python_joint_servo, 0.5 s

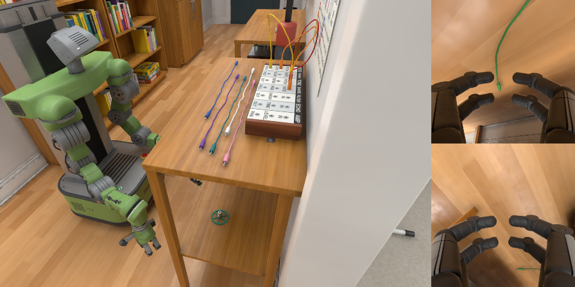R joints 26 -14 59 73 106 164 -70, 433 -367 236, 0 0 -100, -87 50 0, 16, tips 19 -16 130, 18 16 131, -18 15 131, -18 -16 131. L joints 2 -26 49 71 40 -92 -103, 484 153 89, 29 -21 -93, 61 80 1, 25, tips 18 20 131, 18 -21 131, -18 -21 131, -18 21 130. Torso joints 46. Base. Camera 885 -800 1183, -25 75 -61, 96 28 -4
right.servo_j([0.450, -0.242, 1.037, 1.266, 1.848, 2.860, -1.221])
right.gripper.move(0.016)
right.move_thumb(0.019, -0.016, 0.130)
right.move_index(0.018, 0.016, 0.131)
right.move_middle(-0.018, 0.015, 0.131)
right.move_ring(-0.018, -0.016, 0.131)
left.servo_j([0.027, -0.459, 0.851, 1.246, 0.706, -1.605, -1.790])
left.gripper.move(0.025)
left.move_thumb(0.018, 0.020, 0.131)
left.move_index(0.018, -0.021, 0.131)
left.move_middle(-0.018, -0.021, 0.131)
left.move_ring(-0.018, 0.021, 0.130)
torso.move(0.046)
base.move(0.000, 0.000, 0.000)

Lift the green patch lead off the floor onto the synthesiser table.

right.servo_j([0.450, -0.242, 1.036, 1.266, 1.849, 2.859, -1.221])
right.move_index(0.018, 0.016, 0.130)
right.move_middle(-0.018, 0.016, 0.131)
right.move_ring(-0.018, -0.015, 0.131)
left.servo_j([-0.116, -0.278, 0.717, 1.088, 0.567, -1.321, -1.656])
